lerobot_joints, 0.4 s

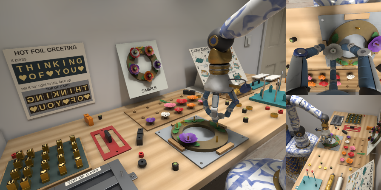R joints -21 -9 -20 133 -4 56 -54, 333 -5 72, -1 0 -100, 54 84 -1, 51, tips 0 -34 147, 29 16 147, -29 16 147. Torso joints 428. Base. Camera 6 460 344, 83 -45 -32, -50 -86 -9
{"j1.pos": -21.1, "j2.pos": -8.7, "j3.pos": -20.2, "j4.pos": 132.6, "j5.pos": -3.9, "j6.pos": 56.4, "j7.pos": -53.7, "grip.pos": 36, "thumb_x.pos": 0.0, "thumb_y.pos": -34.0, "thumb_z.pos": 146.6, "index_x.pos": 29.0, "index_y.pos": 15.8, "index_z.pos": 146.8, "middle_x.pos": -29.3, "middle_y.pos": 16.1, "middle_z.pos": 146.9, "t1.pos": 427.5, "forward.pos": 0.0, "left.pos": 0.0, "turn_left.pos": 0.0}

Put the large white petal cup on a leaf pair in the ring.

{"j1.pos": -21.1, "j2.pos": -8.3, "j3.pos": -20.3, "j4.pos": 134.6, "j5.pos": -3.9, "j6.pos": 54.0, "j7.pos": -54.2, "grip.pos": 26, "thumb_x.pos": 0.0, "thumb_y.pos": -33.0, "thumb_z.pos": 146.1, "index_x.pos": 26.6, "index_y.pos": 14.3, "index_z.pos": 146.3, "middle_x.pos": -26.8, "middle_y.pos": 15.7, "middle_z.pos": 146.0, "t1.pos": 427.5, "forward.pos": 0.0, "left.pos": 0.0, "turn_left.pos": 0.0}
